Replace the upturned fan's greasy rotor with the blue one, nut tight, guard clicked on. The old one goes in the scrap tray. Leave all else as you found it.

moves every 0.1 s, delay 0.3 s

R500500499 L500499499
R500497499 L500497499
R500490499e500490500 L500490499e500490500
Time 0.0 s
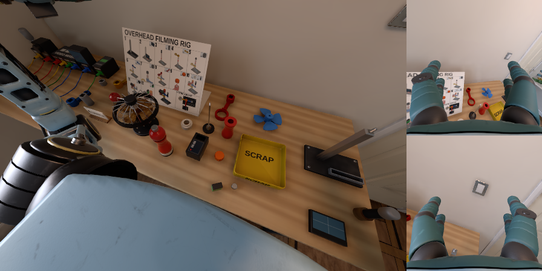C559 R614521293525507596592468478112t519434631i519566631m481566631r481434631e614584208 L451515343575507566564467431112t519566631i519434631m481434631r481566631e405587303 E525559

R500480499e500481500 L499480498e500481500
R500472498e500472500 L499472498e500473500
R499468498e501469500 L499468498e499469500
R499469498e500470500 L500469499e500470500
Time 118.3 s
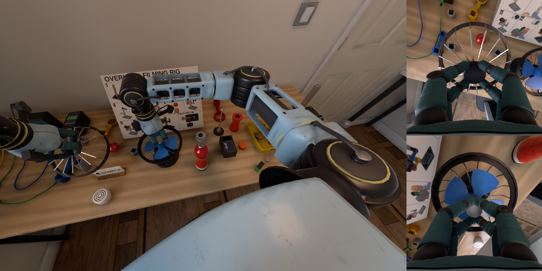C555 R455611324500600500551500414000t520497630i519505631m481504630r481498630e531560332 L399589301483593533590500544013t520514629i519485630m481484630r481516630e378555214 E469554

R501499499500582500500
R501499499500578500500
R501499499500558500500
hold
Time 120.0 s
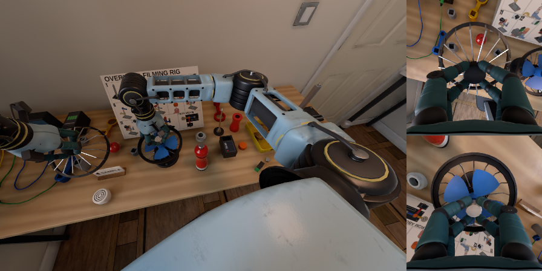C555 R455611324500600500426500433006t519489631i519511631m481510630r481490631e531562332 L399589301484593533590500544013t520514629i519485630m481484630r481516630e378555214 E469554

R501499499500418500500t500502500
R501499499500418500500
R501499499500418500500
R501499499500418500500
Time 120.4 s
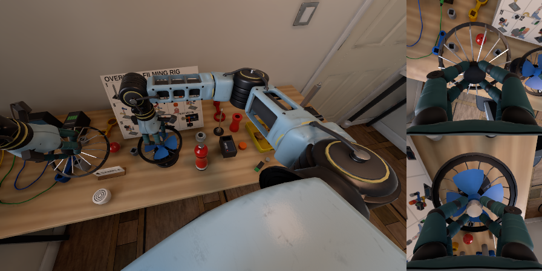C555 R455611324500600500500500400019t519482631i519517631m481517631r481483631e531561332 L399589301483593533590500544013t520514629i519485630m481484630r481516630e378555214 E469554

R501500500500418500500
R502500500500418500500
R502500500500418500500
R502499499500418500500
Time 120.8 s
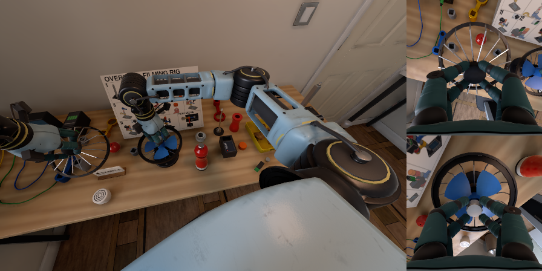C555 R455611324500600500585500447016t519484631i519516631m481516631r481484631e531559332 L399589301483593533590500544013t520514629i519485630m481484630r481516630e378555214 E469554

R501499499500418500500
R501499499500418500500
R501499499500418500500
R501499499500418500500
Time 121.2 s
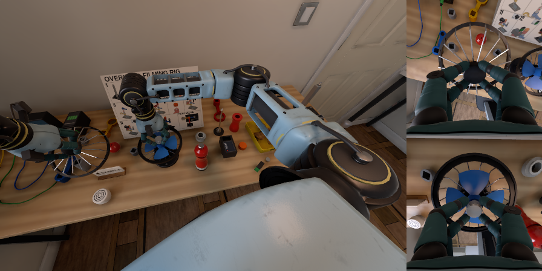C555 R455611324500600500598500522016t519484631i519516631m481516631r481484631e531558333 L399589301483593533590500544013t520514629i519485630m481484630r481516630e378555214 E469554

R501500500500418500500
R501500500500417500500
R501500500500417500500
R501499500500418499500
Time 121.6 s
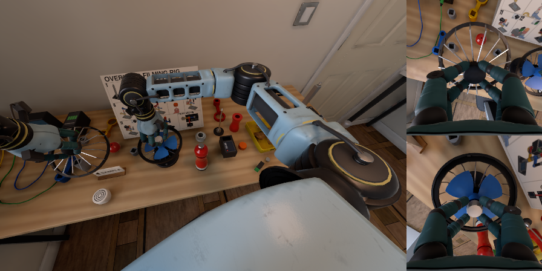C555 R455611324500600500534500594016t519484631i519516631m481516631r481484631e531557333 L399589301483593533590500544013t520514629i519485630m481484630r481516630e378555214 E469554

R501499500500418499500
R501499499500418499500
R501499499500422500500
R501499499500443500500
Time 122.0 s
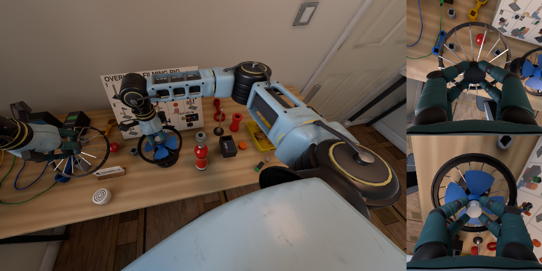C555 R455611324500600500447500585016t519484631i519516631m481516631r481484631e531557333 L399589301483593533590500544013t520514629i519485630m481484630r481516630e378555214 E469554

R502500499500467500500
hold
hold
hold
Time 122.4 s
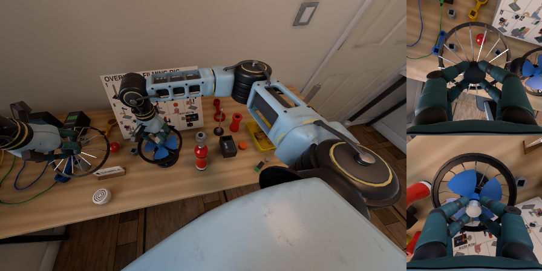C555 R455611324500600500402500518016t519484631i519516631m481516631r481484631e531556333 L399589301483593533590500544013t520514629i519485630m481484630r481516630e378555214 E469554

R501499500
hold
Rt500505500i500494500m500496500r500505500
hold
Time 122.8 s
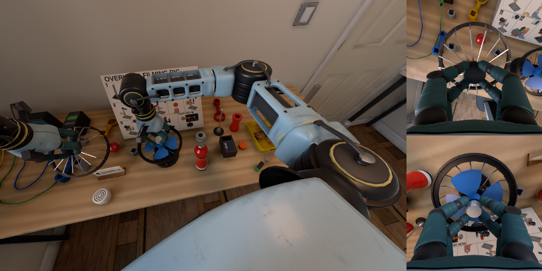C555 R455611324500600500400500506016t519484631i519516631m481516631r481484631e531556333 L399589301483593533590500544013t520514629i519485630m481484630r481516630e378555214 E469554

Rt500505500i500494500m500496500r500505500
Rt500505500i500494500m500495500r500505500
R501500499500503500500t500505500i500494500r500505500
R501500499500520500500t500506500i500494500m500495500r500505500
R501500500500541500500i500500499m500495500r500501500
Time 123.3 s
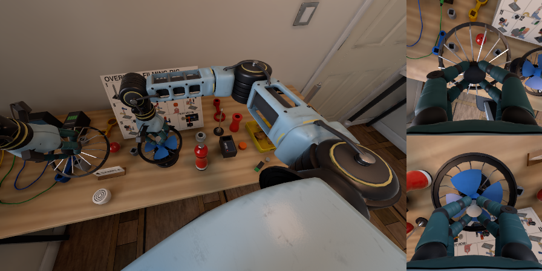C555 R455611324500600500400500506006t519489631i519511631m481512631r481489631e531556333 L399589301483593533590500544013t520514629i519485630m481484630r481516630e378555214 E469554

R501500500500560501500m500495500
R501500500500572501500t500504498i500495498m500497498r500504498
R501500499500578501500t500507497i500488496m500492496r500510496
R501499499500581501500t500510495i500483493m500487493r500515493
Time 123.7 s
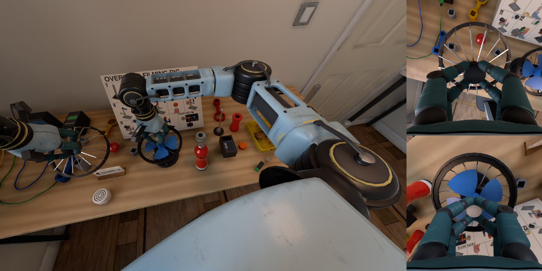C555 R455611324500600500405500531000t519493632i519508632m481508631r481492631e531556333 L399589301483593533590500544013t520514629i519485630m481484630r481516630e378555214 E469554

R501499499500582500500t500511495i500483492m500486493r500515493
R501499499500582500500
R501499499500582500500e500498500
R501499499501582500500
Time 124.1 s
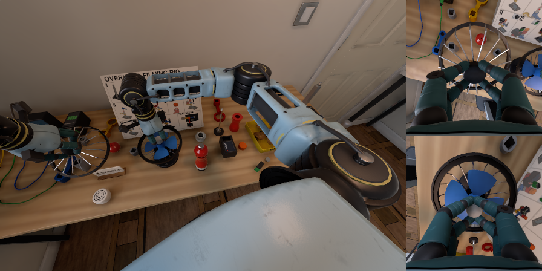C555 R455611324500600500449500586000t519494631i519506631m481507630r481495630e531557333 L399589301483593533590500544013t520514629i519485630m481484630r481516630e378555214 E469554

R501499499501583500500
R501499499500583500500
R501499499500583501500
R501499499500582501500
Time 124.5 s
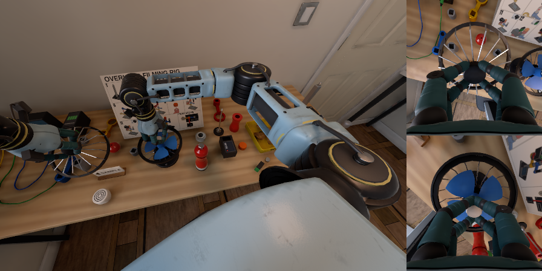C555 R455612324500600500546500589000t520496631i519504631m481505630r481496630e531557333 L399589301483593533590500544013t520514629i519485630m481484630r481516630e378555214 E469554

R501499499500582500500
R501499499500582500500
R501499499500582500500
R501499499500582500500
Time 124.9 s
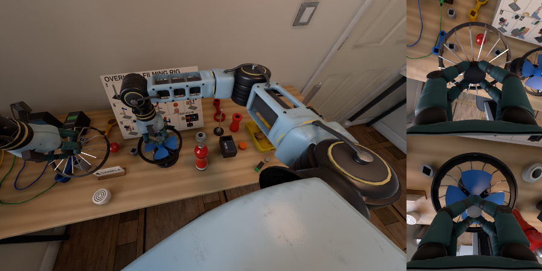C555 R455612324500600500595500530000t520496631i519504631m481505630r481496630e531558333 L399589301483593533590500544013t520514629i519485630m481484630r481516630e378555214 E469554

R501499499500582500500
R501499500500583500500
R501499500500583500500
R501499499500582500500
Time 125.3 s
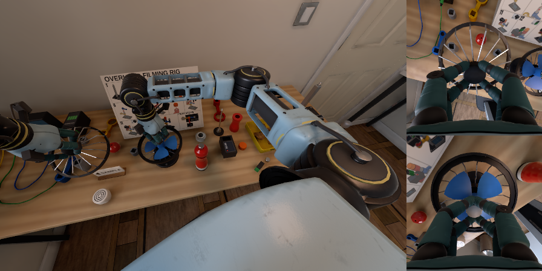C555 R455612324500600500583500445000t520496631i519504631m481505630r481496630e531559332 L399589301483593533590500544013t520514629i519485630m481484630r481516630e378555214 E469554

R501499499500582500500
R501499499500582500500
R501499499500582500500
R501499499501578501500
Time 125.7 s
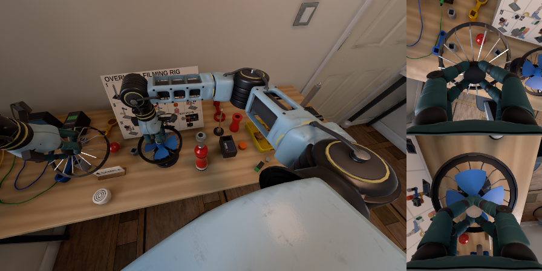C555 R455612324500600500498500400000t520496631i519504631m481505630r481497630e531561332 L399589301483593533590500544013t520514629i519485630m481484630r481516630e378555214 E469554

R501499499501558501500
hold
R501499499500514500500
hold
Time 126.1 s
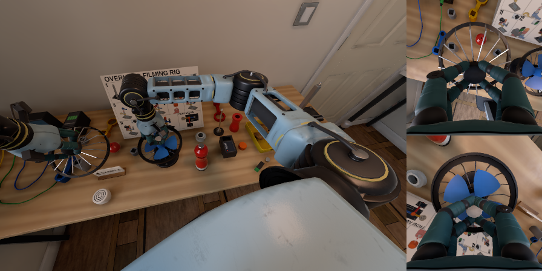C555 R455612324500600500422500437000t520496631i519504631m481505630r481496630e531562332 L399589301483593533590500544013t520514629i519485630m481484630r481516630e378555214 E469554

hold
hold
Rt499508496r500511494
R501498499500496500500t499501498i500495496m500496497r500503497
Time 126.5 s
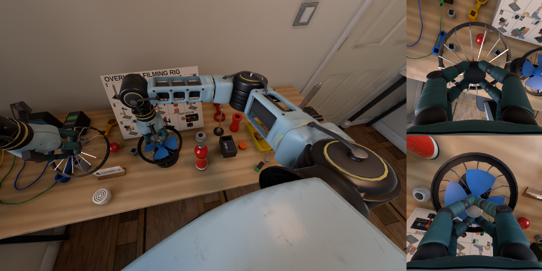C555 R455612324500600500411500454000t520496631i519504631m481505630r481496630e531563332 L399589301483593533590500544013t520514629i519485630m481484630r481516630e378555214 E469554

R501498499500476500500t499487500i500511500m500511500r500488500
R501498500500452500500t499478501i500522501m500521501r500478501
R501498500500433500500t499478501i500524501m500522502r500478502
R502499500500424500500m500515501r500483501
R501500500500421500500t500495500i500508500m500506500r500493500
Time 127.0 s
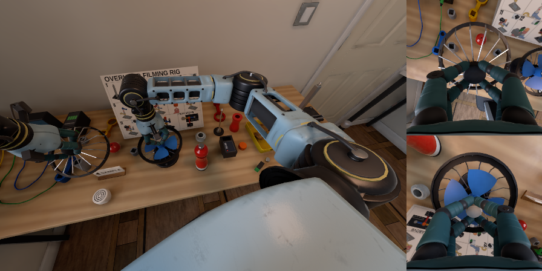C555 R455612324500600500418500443002t519490630i519508630m481509630r481491630e531563332 L399589301484593533590500544013t520514629i519485630m481484630r481516630e378555214 E469554

R501499499500420500500i500502500r500498500
R501499499500420500500
R501499499500420500500
R502499499500420500500
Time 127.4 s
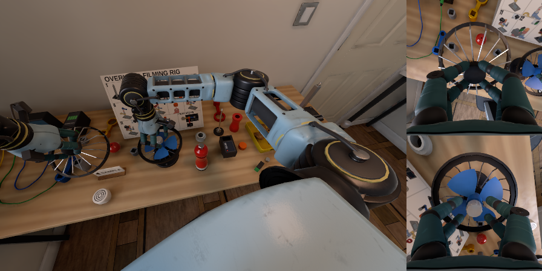C555 R455612324500600500473500404039t519472631i519528631m481527631r481472631e531561332 L399589301483593533590500544013t520514629i519485630m481484630r481516630e378555214 E469554

R502499500500419500500
R502499503500419500500
R501500506500419500500
R499500508500420500500
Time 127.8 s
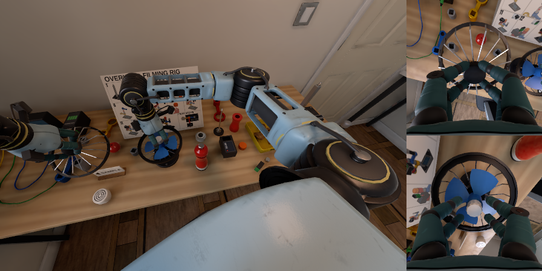C555 R455611324500600500566500424039t519472631i519528631m481527631r481472631e531560332 L399589301483593533590500544013t520514629i519485630m481484630r481516630e378555214 E469554

R496500507500420500500
R492499505500419500500
R489499503500419500500
R490499498500419500500
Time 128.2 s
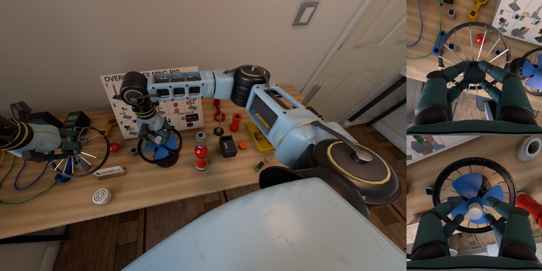C555 R455612326500600500600500502039t519472631i519528631m481527631r481472631e531559333 L399589301483593533590500544013t520514629i519485630m481484630r481516630e378555214 E469554

R492499493500419501500
R496500489500420501500
R499500488500420500500
R502500487500420500500
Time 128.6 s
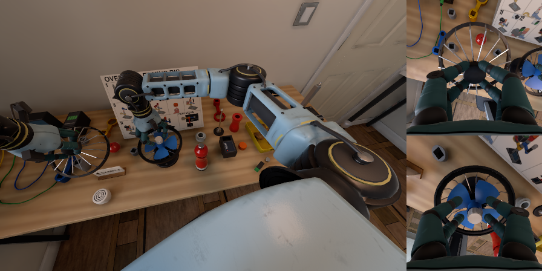C555 R452611327501600500570500571039t519472631i519528631m481527631r481472631e528558332 L399589301483593533590500544013t520514629i519485630m481484630r481516630e378555214 E469554

R503499488500423500500
R503499491500443500500
hold
hold
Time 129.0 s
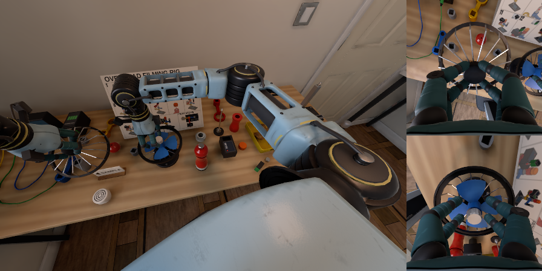C555 R451612323500600500479500598039t519472631i519528631m481527631r481472631e527557332 L399589301483593533590500544013t520514629i519485630m481484630r481516630e378555214 E469554

hold
hold
hold
Rm500491500r500508500
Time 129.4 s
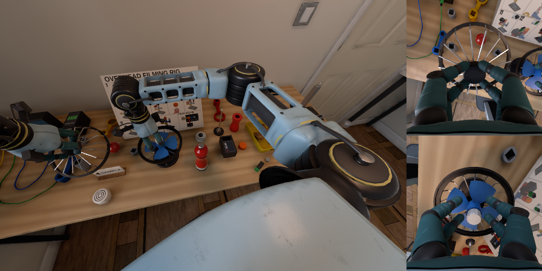C555 R451612322500600500444500583039t519472631i519528631m481527631r481472631e527557332 L399589301483593533590500544013t520514629i519485630m481484630r481516630e378555214 E469554

Rm500480497r500520497
Rm500474491r500526491
Rm500475489r500525489
Rm500475489r500525489
hold
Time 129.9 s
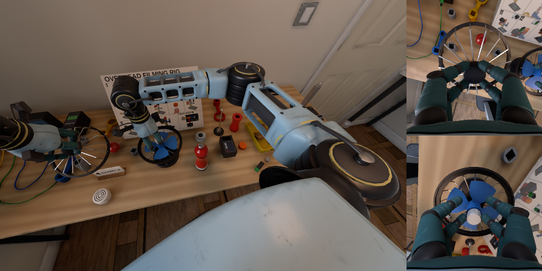C555 R451611322500600500444500583039t519472631i519528631m481520631r481479631e527557332 L399589301483593533590500544013t520514629i519485630m481484630r481516630e378555214 E469554

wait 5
R502499500
hold
hold
R502499502500510500500
R501499504500523500500
R500499507500543500500
R500499509500559501500
R502499511500571501500
R504500512501576500500
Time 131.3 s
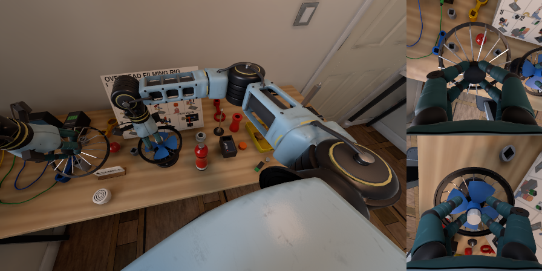C555 R451612322500600500448500585039t519472631i519528631m481519631r481480631e527557332 L399589301484593533590500544013t520514629i519485630m481484630r481516630e378555214 E469554

R506500511500578500500
R508500510500579500500
R511500509500579500500
R512500507500579500500
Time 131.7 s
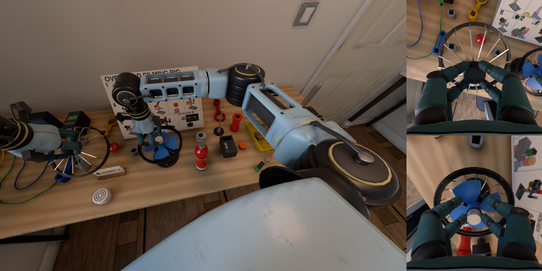C555 R450612325500600500517500599039t519472631i519528631m481519631r481480631e527557332 L399589301484593533590500544013t520514629i519485630m481484630r481516630e379555214 E469554

R513499504500578500500
R514499502500578500500
R514500499500578500500
R513500497500574500500
